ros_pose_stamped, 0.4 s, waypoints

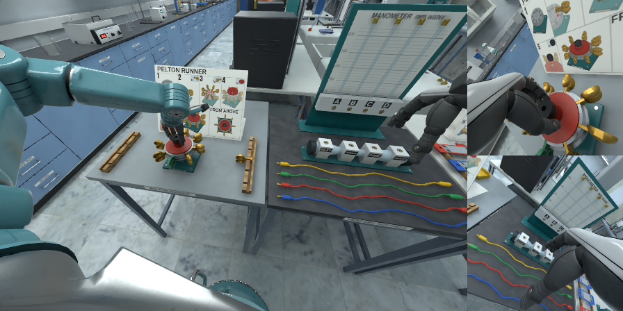R 497 -222 1147, 0 0 -100, 100 0 0, 96, tips 15 -12 123, 21 106 124, 4 106 125. L 495 377 965, -1 0 -100, -40 -92 1, 39, tips 16 -20 125, 21 -74 126, 4 -74 125. Base. Camera 142 27 1364, 64 23 -74, 34 -94 0
right_pose: {position: {x: 0.4966, y: -0.2223, z: 1.1471}, orientation: {x: -0.707, y: -0.707, z: 0.000, w: 0.001}}
right_gripper: {position: 0.0960}
right_thumb: {thumb_x: 0.0150, thumb_y: -0.0120, thumb_z: 0.1231}
right_index: {index_x: 0.0212, index_y: 0.1056, index_z: 0.1243}
right_middle: {middle_x: 0.0041, middle_y: 0.1063, middle_z: 0.1253}
left_pose: {position: {x: 0.4951, y: 0.3771, z: 0.9654}, orientation: {x: 0.979, y: -0.204, z: -0.004, w: 0.002}}
left_gripper: {position: 0.0394}
left_thumb: {thumb_x: 0.0155, thumb_y: -0.0197, thumb_z: 0.1248}
left_index: {index_x: 0.0212, index_y: -0.0743, index_z: 0.1256}
left_middle: {middle_x: 0.0040, middle_y: -0.0739, middle_z: 0.1254}
base: {forward: 0.0000, left: 0.0000, turn_left: 0.000}

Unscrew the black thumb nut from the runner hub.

right_pose: {position: {x: 0.4966, y: -0.2221, z: 1.1475}, orientation: {x: -0.707, y: -0.707, z: 0.000, w: 0.000}}
left_pose: {position: {x: 0.4939, y: 0.3769, z: 0.9652}, orientation: {x: 0.785, y: -0.619, z: -0.002, w: 0.003}}
left_gripper: {position: 0.0392}
left_thumb: {thumb_x: 0.0156, thumb_y: -0.0198, thumb_z: 0.1248}
left_index: {index_x: 0.0213, index_y: -0.0744, index_z: 0.1256}
left_middle: {middle_x: 0.0040, middle_y: -0.0741, middle_z: 0.1255}
base: {forward: 0.0000, left: -0.0001, turn_left: 0.000}
